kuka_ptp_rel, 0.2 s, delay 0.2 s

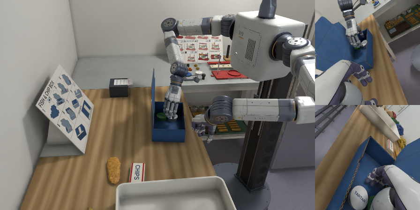R joints 79 46 -114 119 36 -37 37, 451 -94 52, 12 -7 -99, 51 86 0, 66, tips 15 6 124, 21 88 126, 4 87 126, -12 88 121, -28 90 109. L joints 70 65 -82 101 114 -64 -65, 475 249 141, 0 0 -100, 2 100 0, 34, tips 15 -22 124, 23 -72 125, 6 -71 125, -10 -40 66, -22 -39 59. Torso joints 785. Base. Camera 977 963 797, -33 -79 -51, -93 38 1

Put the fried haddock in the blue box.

R: PTP_REL {A1 3.57, A2 7.81, A3 -3.85, A4 3.32, A5 2.49, A6 3.28, A7 -5.23}
R: GRIP(66.4)
L: PTP_REL {A1 -0.46, A2 1.33, A3 -0.52, A4 2.59, A5 -1.54, A6 2.39, A7 3.25}
L: GRIP(34.7)
